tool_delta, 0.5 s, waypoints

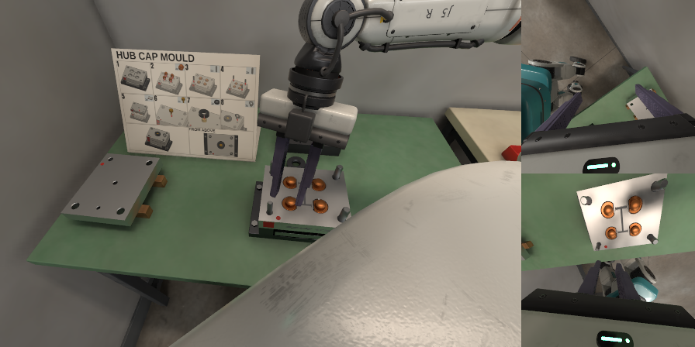R 49 331 230, -11 96 -27, 92 0 -40, 36. L -350 198 48, 0 100 0, -83 0 57, 128. Base. Head -34 50. Camera 526, 0 77 64, 100 0 0

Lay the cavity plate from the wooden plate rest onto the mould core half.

R501501500500500500500 L499501500500500500500 B560492348 E501500
